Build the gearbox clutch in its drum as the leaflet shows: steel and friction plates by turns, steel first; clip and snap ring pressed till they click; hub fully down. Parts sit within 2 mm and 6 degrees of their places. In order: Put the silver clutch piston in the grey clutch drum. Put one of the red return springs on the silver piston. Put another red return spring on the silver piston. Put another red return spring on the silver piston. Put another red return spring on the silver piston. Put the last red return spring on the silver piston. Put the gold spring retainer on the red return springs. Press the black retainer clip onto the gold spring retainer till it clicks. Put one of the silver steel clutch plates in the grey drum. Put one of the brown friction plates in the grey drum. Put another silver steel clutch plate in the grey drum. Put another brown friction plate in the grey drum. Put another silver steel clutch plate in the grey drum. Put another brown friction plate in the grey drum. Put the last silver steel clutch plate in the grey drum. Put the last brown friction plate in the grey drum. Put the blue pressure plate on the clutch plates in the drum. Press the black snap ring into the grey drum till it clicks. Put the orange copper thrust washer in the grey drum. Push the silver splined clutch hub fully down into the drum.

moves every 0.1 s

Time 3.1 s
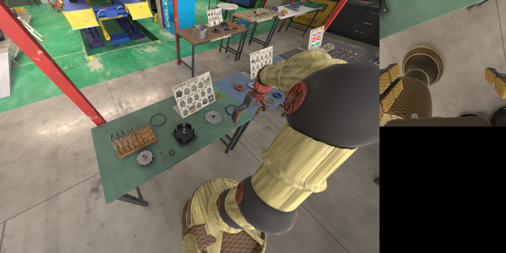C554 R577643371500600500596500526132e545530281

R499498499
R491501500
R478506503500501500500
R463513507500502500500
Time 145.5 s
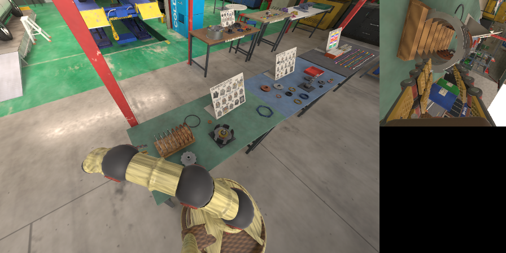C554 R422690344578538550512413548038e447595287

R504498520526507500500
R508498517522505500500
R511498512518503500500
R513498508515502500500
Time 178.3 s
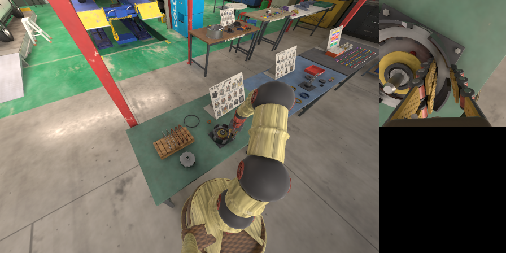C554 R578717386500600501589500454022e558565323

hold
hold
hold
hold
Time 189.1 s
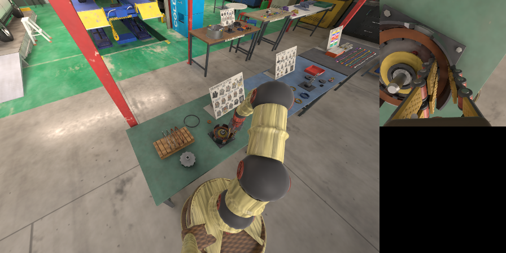C554 R578716387500600499588499452019e558565323

hold
hold
hold
hold
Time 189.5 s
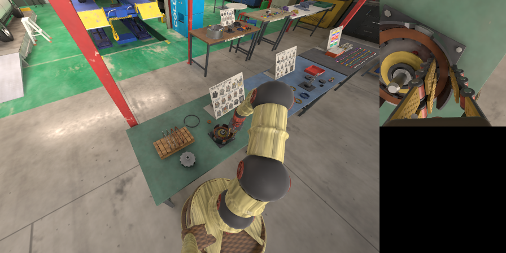C554 R578716387500600500588499452023e558565323

hold
R500495499
R500488499
R500478499
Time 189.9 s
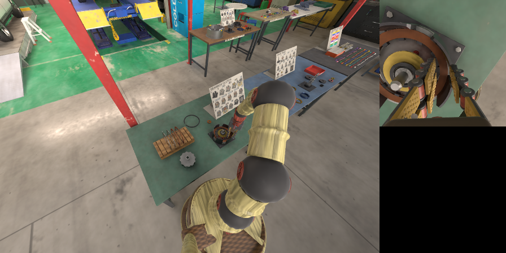C554 R578713387500600500588500452023e558564322

R499469498
R494462493501499498500
R484455486503496495500
R472458475505493492500
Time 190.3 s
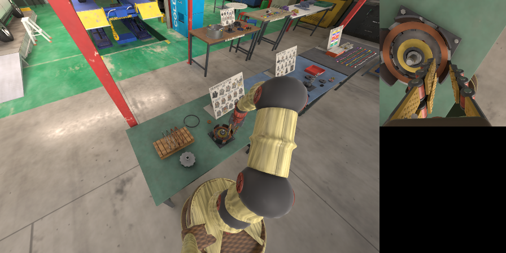C554 R573697383505600503589497455023e552555312

R461469466505491490500
R455482461505490489500
R453491460505490488500
R454496460504490488500
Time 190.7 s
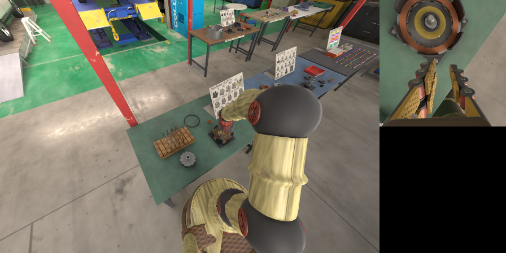C554 R555690368522597513593484467023e540545291

R454498459504489487500
R456498461504489487500
R458499463504490487500
R459499467503490487500
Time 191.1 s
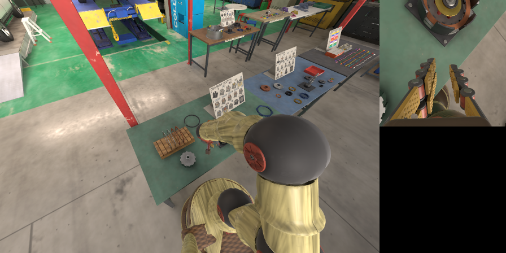C554 R537690352538589525592466480023e534546275

R458499471502491487500
R457499475502491486500
R454500479501491485500
R451500482501491485500
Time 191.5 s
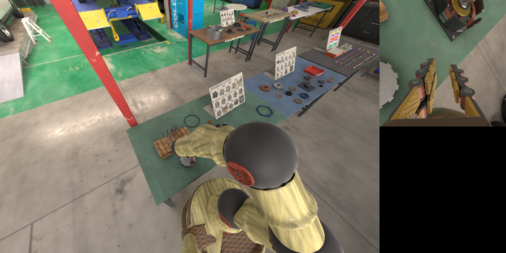C554 R517689342553578534584447491023e525550274

R447500486501492484500
R443500491500492482500
R441500497500492482500
R440500504500492482500
